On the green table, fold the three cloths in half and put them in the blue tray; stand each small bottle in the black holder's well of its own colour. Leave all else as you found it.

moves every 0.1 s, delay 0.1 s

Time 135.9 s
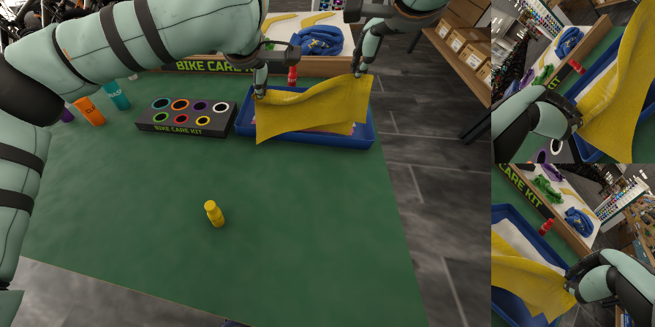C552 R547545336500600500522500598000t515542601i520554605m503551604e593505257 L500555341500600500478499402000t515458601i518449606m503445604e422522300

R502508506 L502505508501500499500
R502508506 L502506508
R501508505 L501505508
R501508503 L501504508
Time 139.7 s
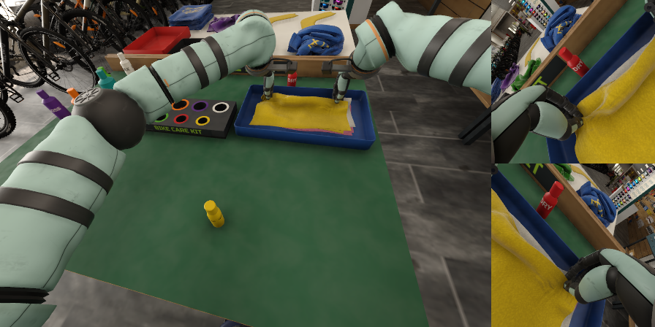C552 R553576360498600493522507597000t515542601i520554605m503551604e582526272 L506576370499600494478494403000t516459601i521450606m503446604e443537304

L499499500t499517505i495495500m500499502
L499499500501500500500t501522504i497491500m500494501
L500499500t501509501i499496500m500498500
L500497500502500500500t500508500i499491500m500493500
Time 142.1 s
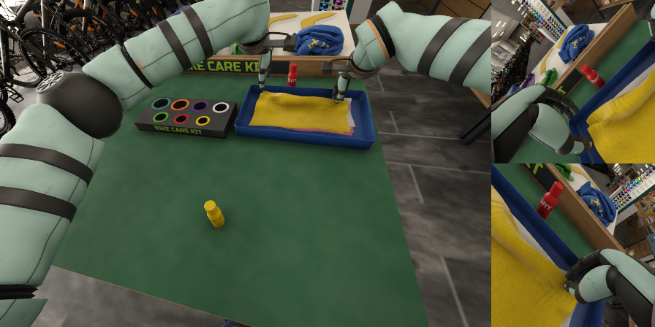C552 R553576360498600493522507597000t515542601i520554605m503551604e582526272 L504562369501600502478502403041t512487604i518434605m504434605e437531303

L506511512499500501500
L505511509499500500500i500499500
L503511506
L501511503500500500500
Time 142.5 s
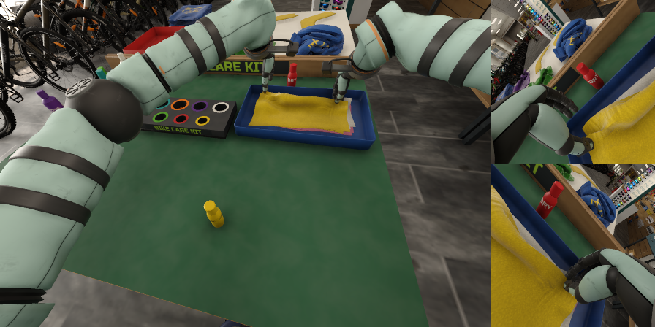C553 R553576360498600493522507597000t515542601i520554605m503551604e581526272 L507567374500600500478500403044t512489604i518433605m504433605e443534303

L500510500
L500509499
L499509498e503504500
L499509498e503503500
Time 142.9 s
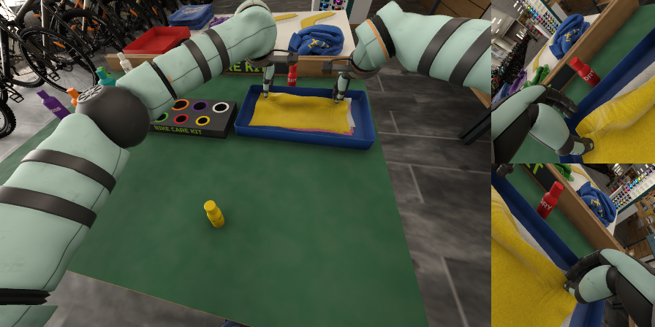C553 R553576360498600493522507597000t515542601i520554605m503551604e582526272 L507573375500600500478500403044t512489604i518433605m504433605e445536304

L499507498
L499505498
L500503498
hold
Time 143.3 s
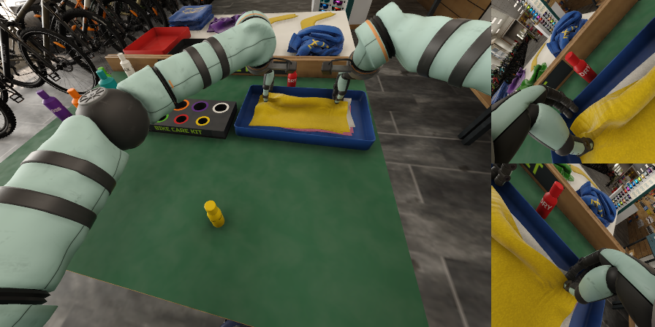C552 R553576360498600493522507597000t515542601i520554605m503551604e582526272 L507576375500600500478500402044t512489604i518433605m504433605e444537304

hold
hold
L499501498t501495500i500505500m500505500
L499500496
L499500497t500495500i500505500m500505500
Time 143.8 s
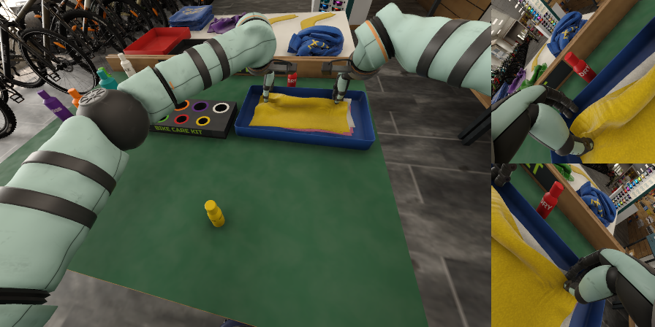C552 R553577360498600493522507597000t515542601i520554605m503551604e581526272 L507576375500600501478501403042t512488604i518433605m503434605e444538304

L499498498t500496500i500505500m500505500
Lt500496500i500505500m500505500
Lt500496500i500505500m500505500
Lt500496500i500505500m500505500
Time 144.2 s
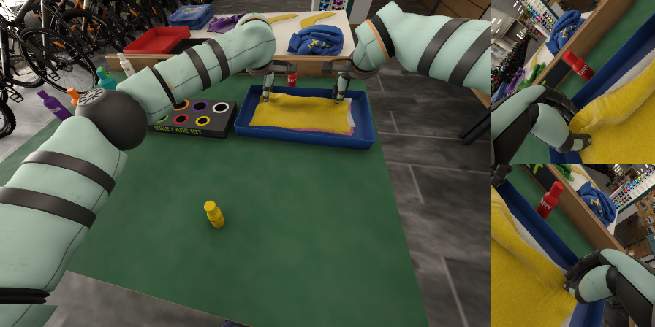C552 R553576360498600493522507597000t515542601i520554605m503551604e582526272 L507576374500600500478500403030t513482604i518440605m504440605e443538304

Lt500496500i500505500m500505500
Lt500496500i500505500m500505500
Lt500495500i500505500m500505500
Lt500495500i500506500m500505500
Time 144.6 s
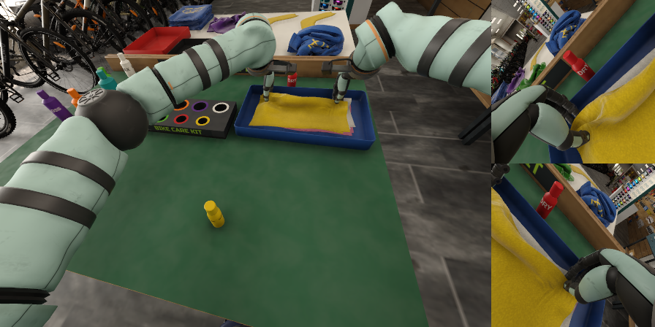C552 R553576360498600493522507597000t515542601i520554605m503551604e582526272 L507576374500600500478500403019t513478605i518446605m504447605e443538304

Lt500495500i500506500m500505500
Lt500495500i500506500m500505500
L499499498t500495500i500506500m500505500
Lt500495500i500507499m500505500
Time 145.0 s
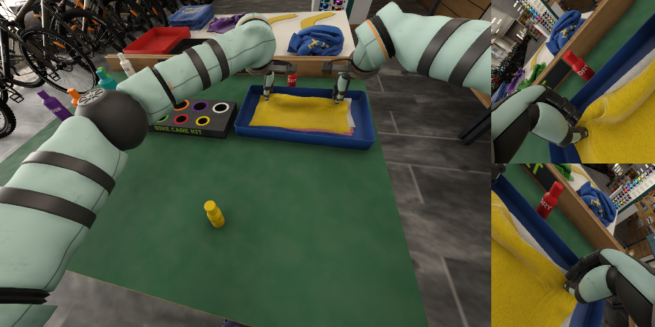C552 R553576360498600493522507597000t515542601i520554605m503551604e582526272 L507576374500600500478500403007t513472605i518453606m504453605e443538304

Lt500495500i500507498m500506500
Lt500494500i500506498m500506500
Lt500493499m500505499
Lt500492499m500504499
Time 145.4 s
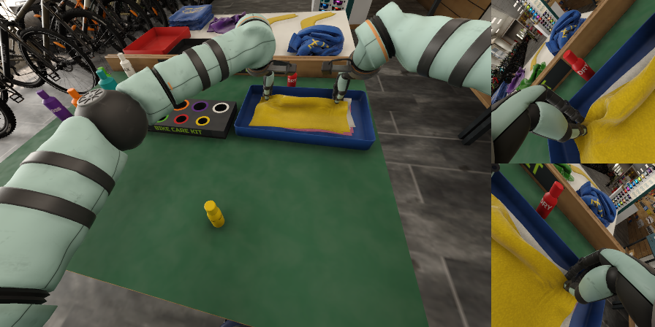C552 R553576360498600493522507597000t515542601i520554605m503551604e582526272 L507577374500600500478500403000t513469605i518458605m503458606e443538304

Lt500490497i498505498m500504498
Lt501483494i498510496m501506497
Lt502476489i497515493m501509495
R499497498 L499497498t502477490
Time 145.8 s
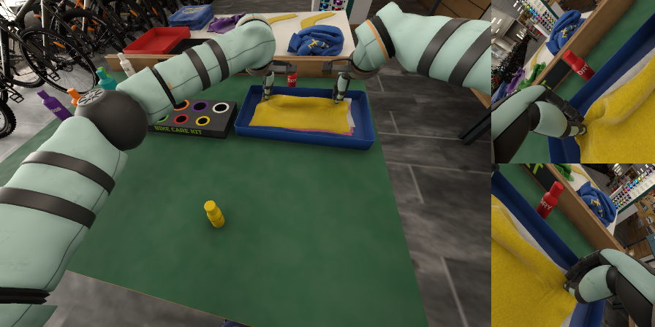C552 R553576360498600493522507597000t515542601i520554605m503551604e582526272 L507577374500600500478500403000t513467606i518457606m503460606e443538304

R499496497501500500500 L499495497
R499495496502500499500 L499492496t501476490
R499495495502500499500 L499491495
R500494495502500500500 L498491495
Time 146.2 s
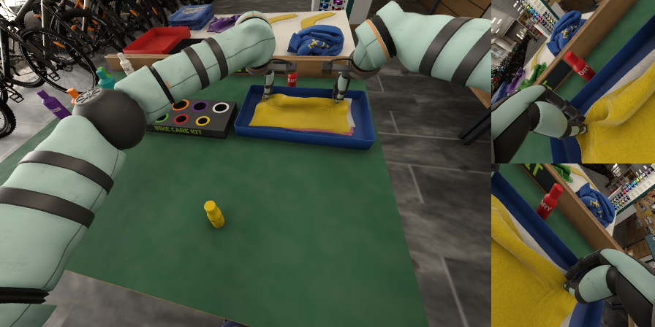C552 R553576359499600495522505597000t515542601i520554605m503551604e582525271 L507575374500600500478500403000t514467606i520459605m506459607e443537304

R499494496503500500500 L498491495
R499494496 L498491495
R500495496502500499500 L498492496
R499495496 L499494497
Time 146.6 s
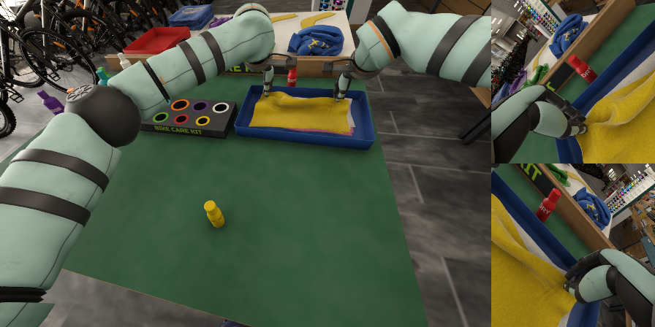C552 R553574358499600498522502598000t515542601i520554605m503551604e585524270 L506572372500600500478500402000t514467606i520459605m506459607e441535304

R499496497501500500500 L499495497
hold
hold
hold
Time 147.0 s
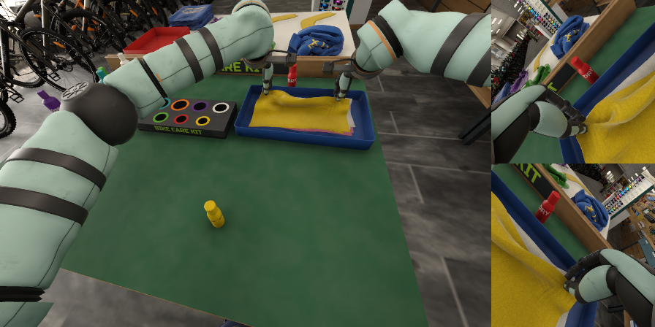C552 R553573357500600500522500598000t515542601i520554605m503551604e586523269 L506570372500600500478500403000t514467606i520459605m506459607e440535304

R500497498 L499497497
R499495496 L499496496
R499493494 L498494494
R499491493 L497492491
R498489491 L497489490
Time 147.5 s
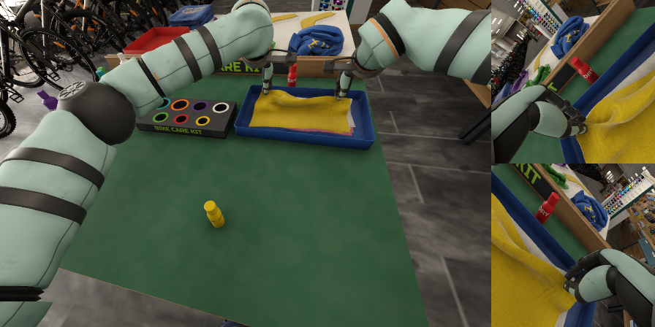C552 R553572356500600500522500598000t515542601i520554605m503551604e586522269 L505570370500600500478500403000t514467606i520459605m506459607e439534304

R498487490 L497488489
R498486489e503498498 L496488488
R498486489 L497488488
R498487490 L497488488
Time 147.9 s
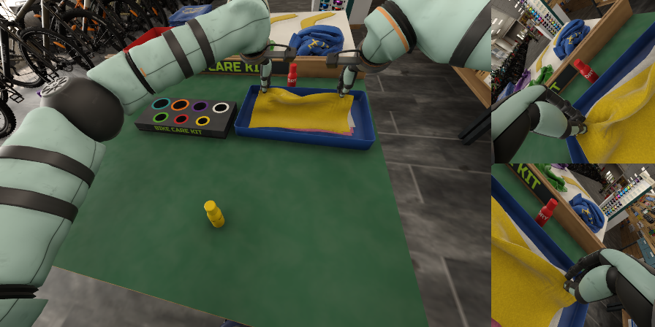C552 R552567353500600500522500598000t515542601i520554605m503551604e588519267 L504565366500600500478500403000t514467606i520459605m506459607e436532304

R498487490 L496488488
R497486489 L496488488
R498484489 L496488488
R498484489 L497489488
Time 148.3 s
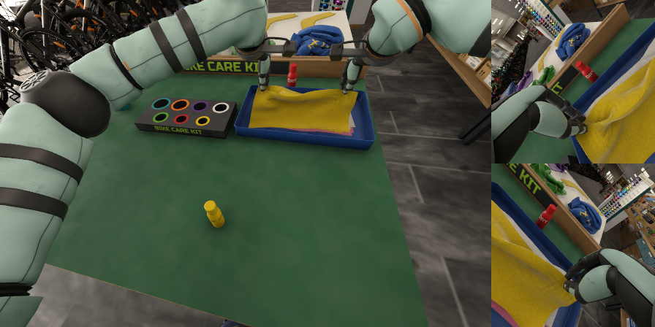C552 R551562349500600500522500598000t515542601i520554605m503551604e590516264 L503561362500600501478500403000t514467606i520459605m506459607e432529303

R498483490 L497489488
R498483490 L497489487
R497483489 L497489487
R497483489 L496489488
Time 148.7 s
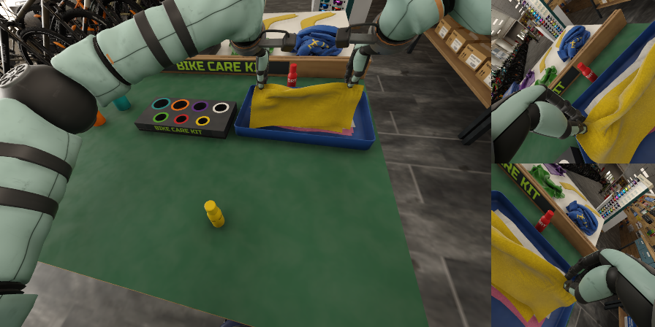C552 R550555345500600500522500598000t515542601i520554605m503551604e592512262 L502557357500600500478500403000t514467606i520459605m506459607e429527302

R498483489 L497489488
R498483489 L497489487
R498484489 L497489486
R497484488 L496490486
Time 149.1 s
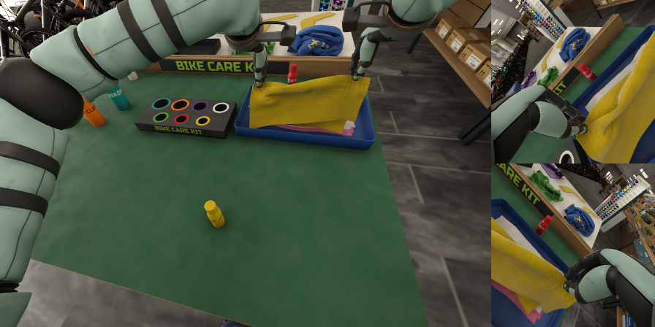C552 R549548340500600500522500598000t515542601i520554605m503551604e593508259 L500553352500600500478500402000t514467606i520459605m506459607e426524301

R497485487 L496491485
R497486486 L496491483
R497487485 L496491483
R497486485 L496491483
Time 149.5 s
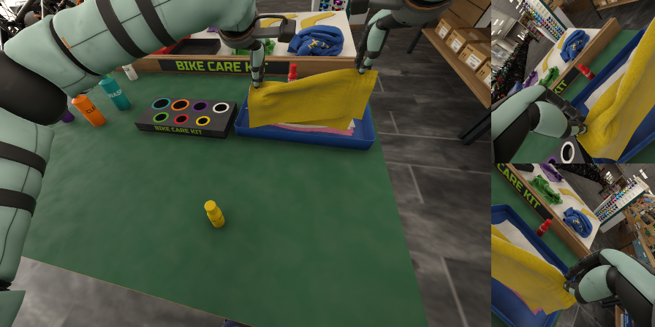C552 R548542335500600500522500598000t515542601i520554605m503551604e594504256 L499549345500600501478501403000t514467606i520459605m506459607e423521300

R497487486 L496492483
R497489487 L496492484
R498491489 L497493487
R498493492 L498495491
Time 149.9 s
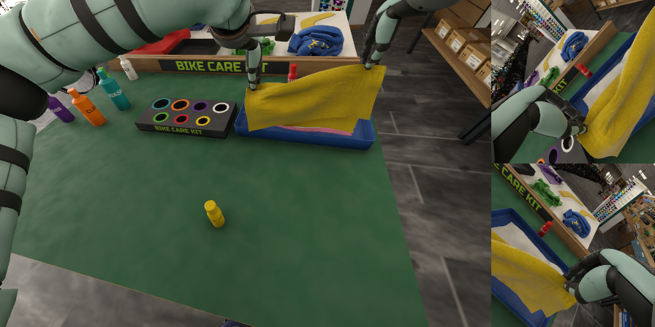C552 R547538329500600500522500598000t515542601i520554605m503551604e595501253 L497546339500600501478501403000t514467606i520459605m506459607e420518299

R499495495 L498497494
L499498496
hold
R499498499 L500498499
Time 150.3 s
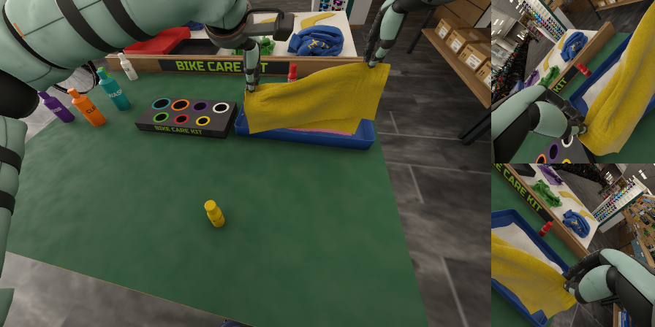C552 R546536327500600500522500598000t515542601i520554605m503551604e596500252 L496545336500600500478500403000t514467606i520459605m506459607e419517298

hold
hold
hold
hold
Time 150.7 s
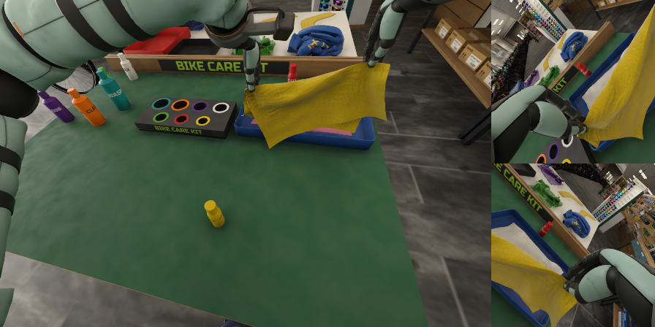C552 R546536328500600500522500598000t515542601i520554605m503551604e595500252 L496545336500600500478500403000t514467606i520459605m506459607e419517298

hold
hold
hold
hold
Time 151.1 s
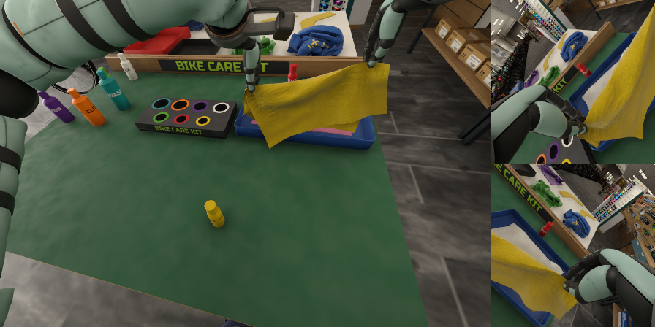C552 R546536328500600500522500598000t515542601i520554605m503551604e595500252 L496545336500600500478500403000t514467606i520459605m506459607e419517298

hold
hold
hold
hold
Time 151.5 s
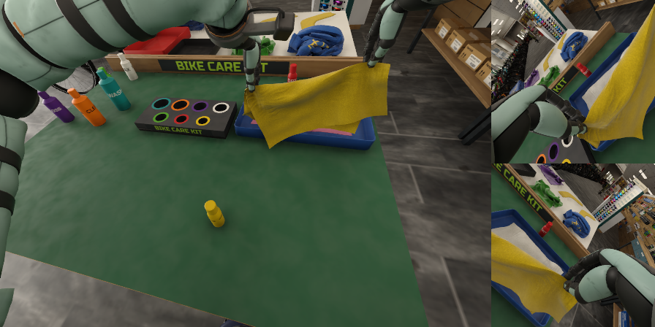C552 R546536328500600500522500598000t515542601i520554605m503551604e595500252 L496545336500600500478500403000t514467606i520459605m506459607e419517298

hold
hold
hold
hold
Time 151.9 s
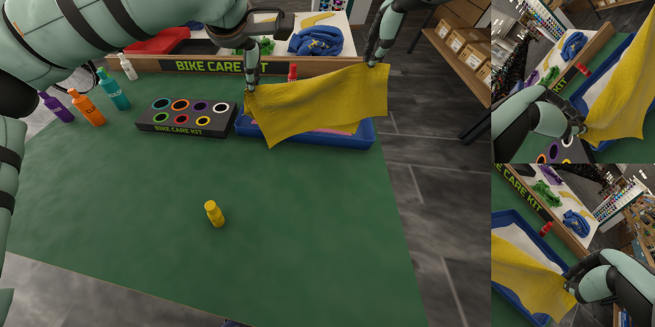C552 R546536328500600500522500598000t515542601i520554605m503551604e595500252 L496545336500600500478500403000t514467606i520459605m506459607e419517298

R500498496 L500497497
R500498494 L500496496
R501498490 L501495493
R501499485 L502494490
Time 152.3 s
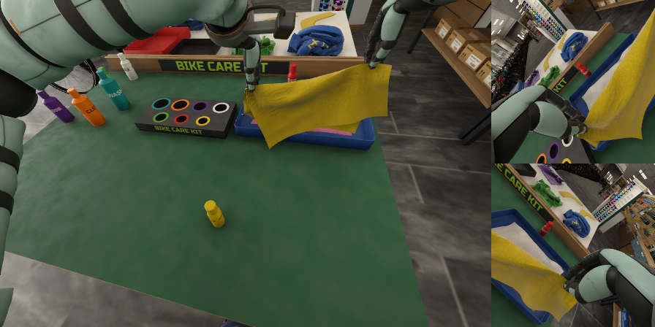C552 R546536326500600500522500598000t515542601i520554605m503551604e596500252 L496544335500600500478500402000t514467606i520459605m506459607e419516298

R501499481 L502492487
R501498478 L502490485
R501498477 L502490484
R501498478 L502490484
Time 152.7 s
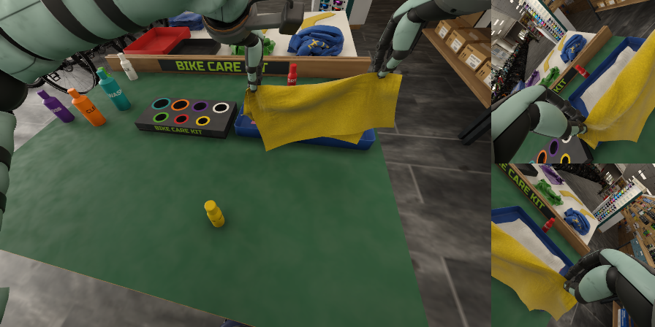C552 R547536318500600500522500598000t515542601i520554605m503551604e599499248 L497542330500600500478500403000t514467606i520459605m506459607e419513297

R501498481 L502491487
R501498484 L502493489
R500499488 L501494492
R500499493 L500496495
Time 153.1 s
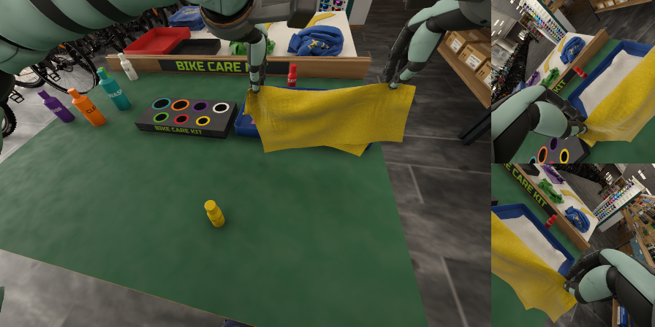C552 R547536311500600500522500598000t515542601i520554605m503551604e603498243 L498539325500600500478500403000t514467606i520459605m506459607e419510296

R500498497 L500497497
hold
R499498499
hold
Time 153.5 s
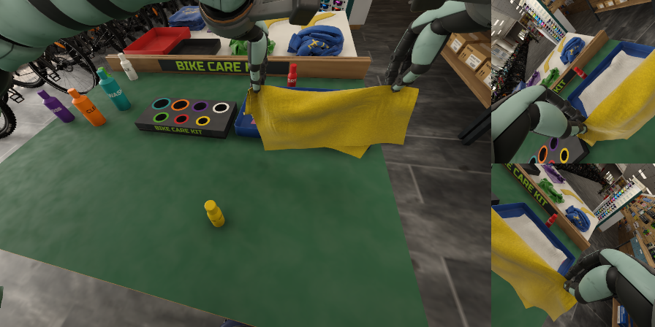C552 R548536309500600500522500598000t515542601i520554605m503551604e603498242 L498538324500600500478500403000t514467606i520459605m506459607e420509296

hold
hold
hold
B497499500
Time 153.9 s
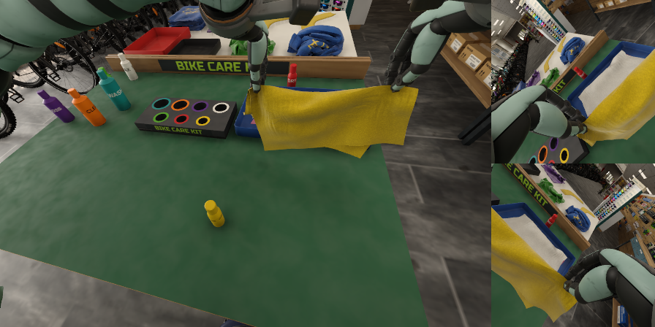C552 R547536309500600500522500598000t515542601i520554605m503551604e603498242 L498538324500600500478500403000t514467606i520459605m506459607e420509296

B487497500
R500498497 B472495500
B461493499
B460493499
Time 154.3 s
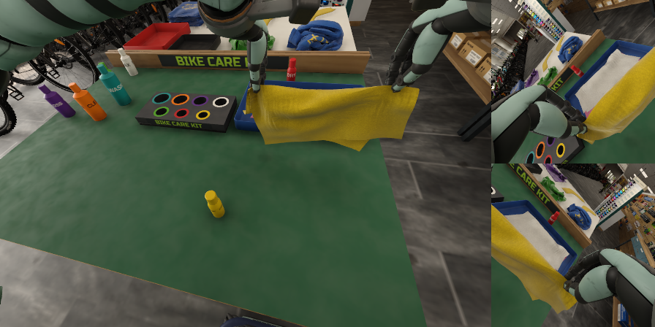C553 R547536308500600499522501598000t515542601i520554605m503551604e603497242 L498538323500600499478500402000t514467606i520459605m506459607e419508295

B468495500
B484497500
hold
hold
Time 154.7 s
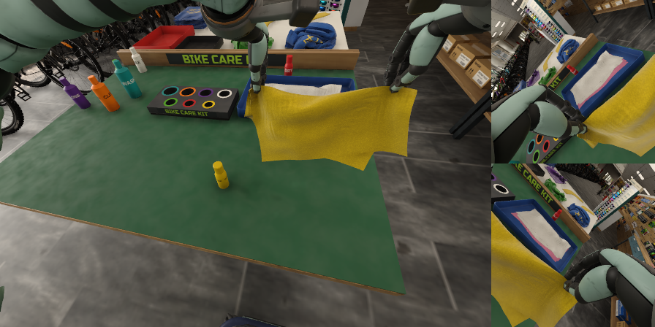C552 R548536311500600500522500598000t515542601i520554605m503551604e604499245 L499538325500600501478501403000t514467606i520459605m506459607e420510299

hold
hold
hold
hold
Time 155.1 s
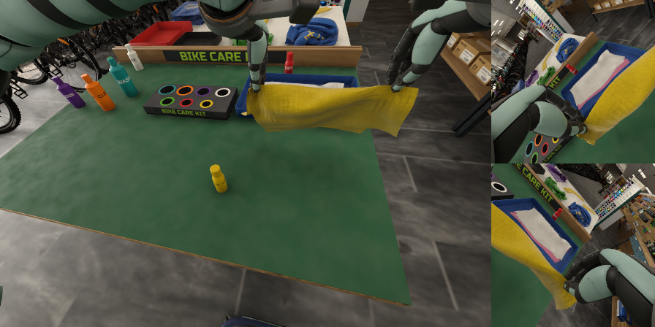C552 R547536309500600500522500598000t515542601i520554605m503551604e603498242 L498538324500600500478500403000t514467606i520459605m506459607e420509295

hold
hold
hold
hold
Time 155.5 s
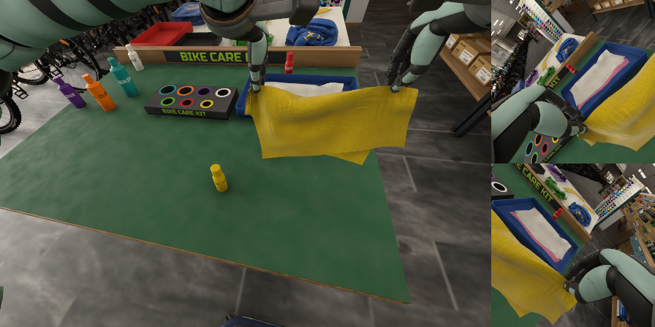C552 R547536309500600499522501598000t515542601i520554605m503551604e603498242 L498538324500600500478500403000t514467606i520459605m506459607e420509295

hold
hold
hold
hold
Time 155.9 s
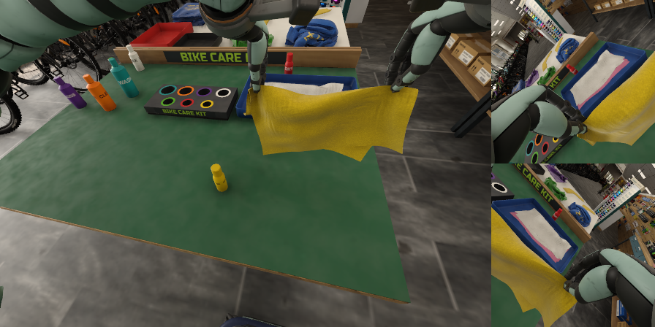C552 R547536309500600500522500598000t515542601i520554605m503551604e603498243 L498538324500600500478500403000t514467606i520459605m506459607e420509296

hold
R499499497 L499499497
R498500494 L497499494
R496501490 L495499490
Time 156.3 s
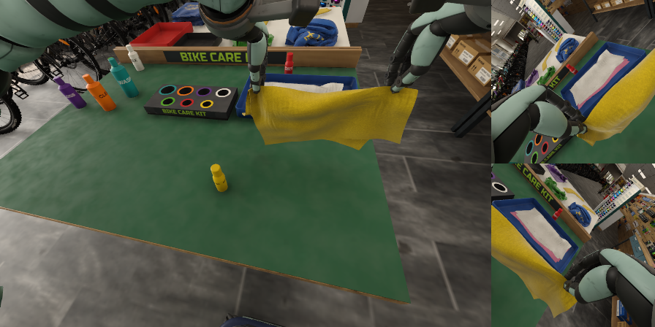C552 R547536309500600500522500598000t515542601i520554605m503551604e603498242 L498538324500600500478500403000t514467606i520459605m506459607e420509296

R494502485 L494499486
R493504482 L493500482
R493505480 L491500480
R492505479 L491500479
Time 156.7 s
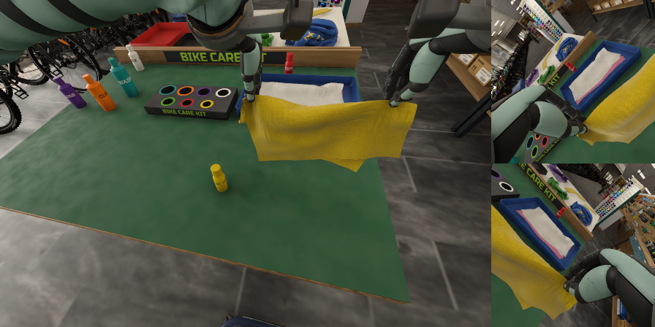C552 R545538303500600500522500598000t515542601i520554605m503551604e604498241 L495539317500600500478500403000t514467606i520459605m506459607e417508294

R492505480 L492500481
R494508484 L494503486
R496511489 L496506492
R498513494 L498508498
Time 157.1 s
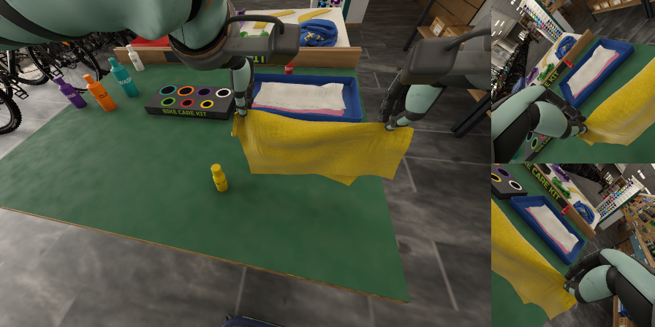C552 R542542295500600500522500598000t515542601i520554605m503551604e605498240 L493540311500600501478501403000t514467606i520459605m506459607e413506292

R500514498 L499509502
R500514499 L500509503
R500514499 L500509504
R500513500 L500509505
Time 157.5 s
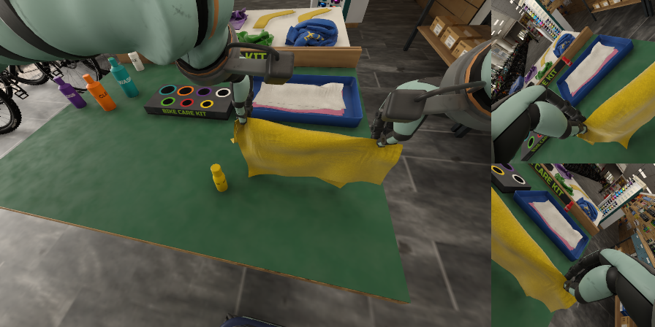C552 R542549294500600500522500598000t515542601i520554605m503551604e606500241 L492545312500600500478500403000t514467606i520459605m506459607e412508293

R501513501 L501509506
R501512502 L501510507
R501510504 L501511509
R501508505 L502510510
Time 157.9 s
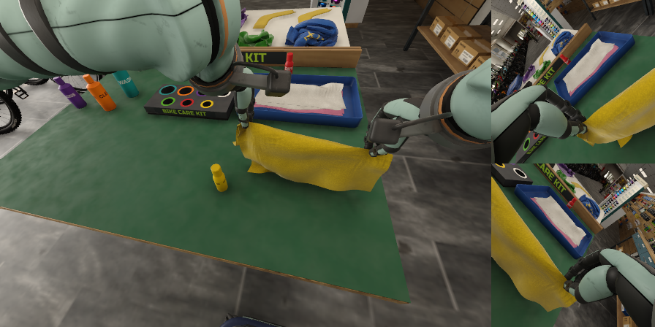C552 R542555296500600500522500598000t515542601i520554605m503551604e606503243 L493550315500600500478500403000t514467606i520459605m506459607e412511294

R501509505m501490496 L502510510
R501509506 L502510510
R501508506 L502509511
R501508506501500499500t502520488 L502509511
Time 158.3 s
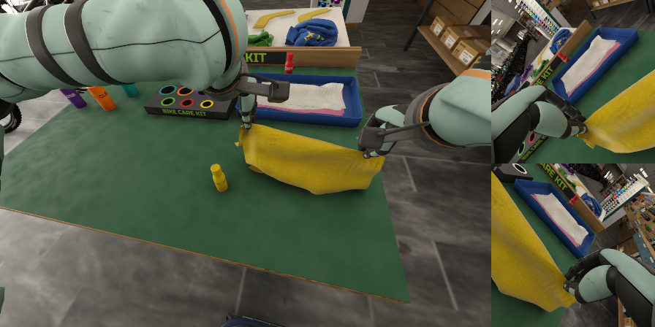C552 R543559298500600500522501598000t515542601i520554605m503551605e606505245 L494555320500600500478500403000t514467606i520459605m506459607e413516296

R501508506 L502510510
R501508506 L502510510
R501509506 L502510510
R501509506 L502510511
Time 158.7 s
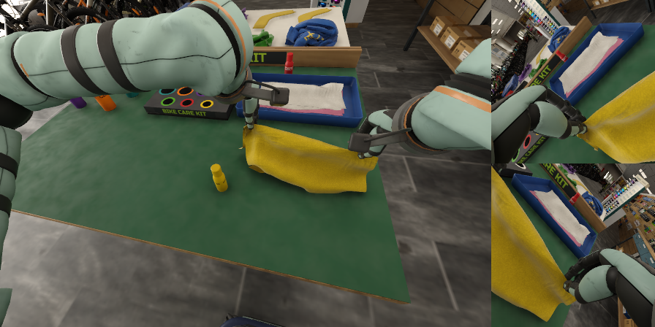C552 R543563302500600500522500598000t515542601i520554605m504550605e606507247 L495560325500600500478500403000t514467606i520459605m506459607e414520298

R501508507 L502509511
R502508507 L502509510
R502508507 L502509510
R502507508 L502509510
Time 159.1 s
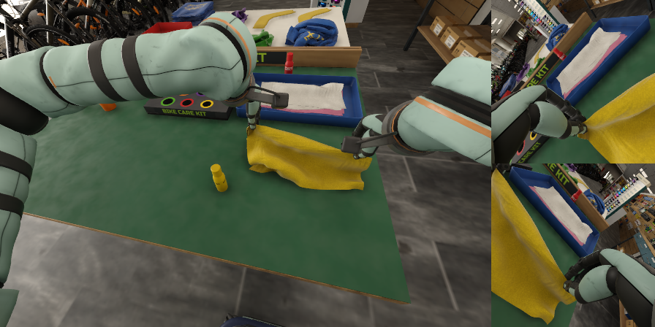C552 R544568305500600500522500598000t515542601i520554605m504550605e605510249 L496565331500600500478500403000t514467606i520459605m506459607e416524299

R502507510 L502509510
R502507510 L501509510
R502507510 L501509510
R502507509 L502508510
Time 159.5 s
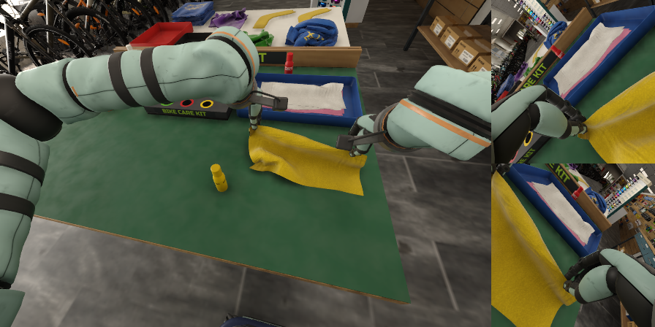C552 R545572310500600500522500598000t515542601i520554605m504550605e605513251 L497570336500600500478500403000t514467606i520459605m506459607e417528300

R502506509 L502509510
R502506510 L502509509
R502507510 L502508509
R502507509 L502509510
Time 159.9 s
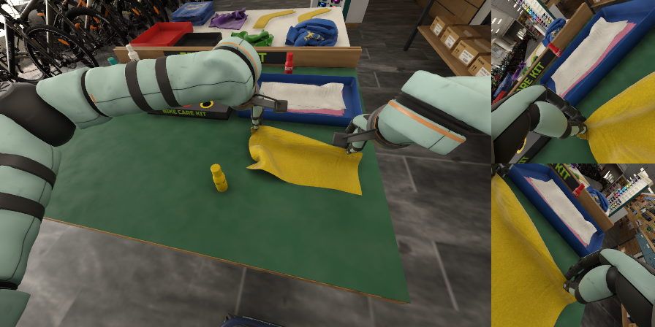C552 R546575314500600500522500598000t515542601i520554605m504550605e604515253 L498574340500600500478500403000t514467606i520459605m506459607e418531301

R502506509 L501509510
R502506508 L501507509
R502505507 L501506507
R501502505 L501504504
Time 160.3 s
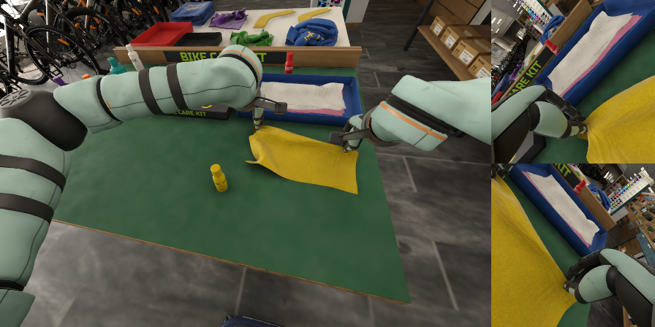C552 R547579318500600500522500598000t515542601i520554605m504550605e603518255 L498578345500600500478500403000t514467606i520459605m506459607e420535302

R500501502 L501501502
R500500500 L500499501
hold
hold
Lt501477490i496513494
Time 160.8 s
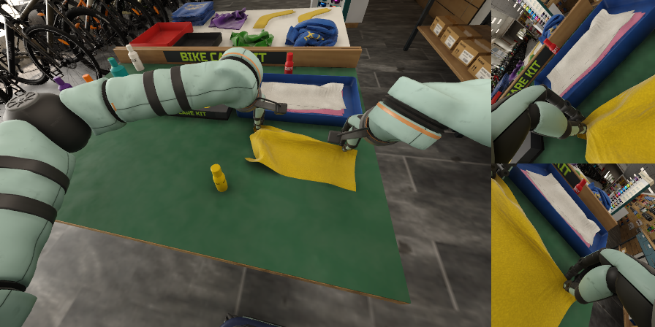C552 R547580320500600500522500598000t515542601i520554605m504550605e603519256 L499580346500600500478500403000t514467606i520459605m506459607e421536302

Lt500482493i497509496m498506496
Lt499492497i498501499m498500498
R500498500 Lt499500499i499496500m498495499
Lt499501499i498496500m499494499
Li498496499m499494499
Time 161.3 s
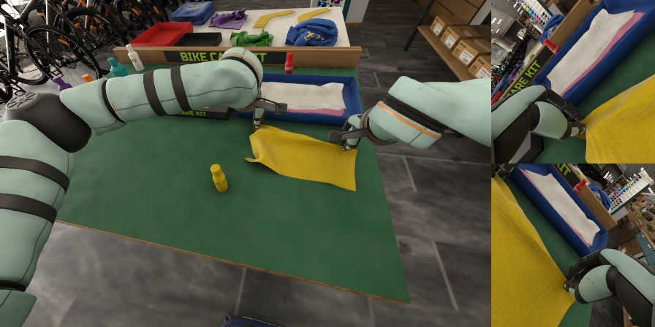C552 R547580320500600500522500598000t515542601i520554605m504550605e603519255 L499580346500600500478500403000t513467605i519455606m504457605e421536302

Lm500497500
Li500499500
Rt501517490i497483493m500491496 Lt500503500i501498501m500498501
Rt500512494i497487495m500494497
